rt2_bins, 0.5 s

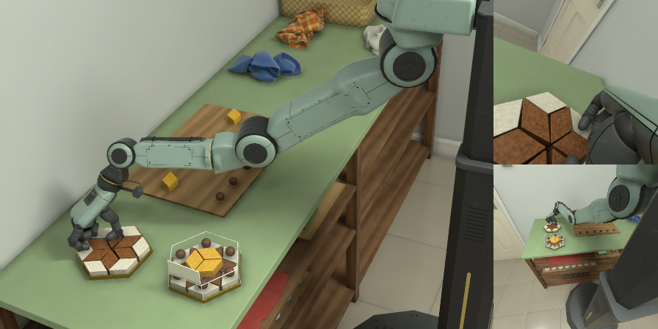R 783 319 804, 0 0 -100, 59 81 0, 26, tips 22 25 129, 22 89 130, 8 53 88, -13 48 79. Base. Camera -228 1336 1996, 39 -72 -58, -90 -42 -8

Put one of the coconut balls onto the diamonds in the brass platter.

0 126 124 142 128 126 128 206 128 132 128 128 125 128 128 128 128 128 128 128 128 128 128
